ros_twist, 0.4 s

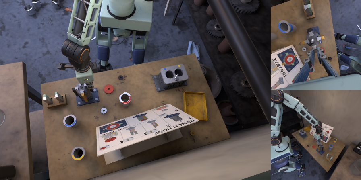R 450 -106 976, 1 0 -100, -95 -33 -1, 11. Base. Camera 755 72 1765, -35 4 -94, -7 100 7

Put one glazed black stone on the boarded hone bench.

twist: {linear: {x: -0.001, y: 0.000, z: 0.175}, angular: {x: 0.00, y: 0.00, z: 0.00}}
gripper: {position: 0.000}
cmd_vel: {linear: {x: 0.000, y: 0.000}, angular: {z: 0.000}}
